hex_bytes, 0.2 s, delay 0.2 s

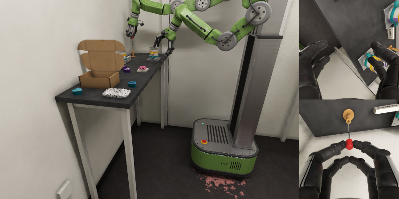R -165 145 1538, -31 94 12, -36 0 -93, 8, tips 18 -11 146, 18 13 146, -18 5 145, -18 -5 145. L 74 201 1188, -43 86 27, -62 -50 60, 85, tips 18 51 147, 18 -51 147, -18 -50 147, -18 50 147. Base. Camera 1115, -1 43 90, 100 3 0

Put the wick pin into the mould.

7E282A5EA7EB7F87CCFFF800800800800800800800800800800800800800800800800800800529800800800800800800800800800800800800800800800
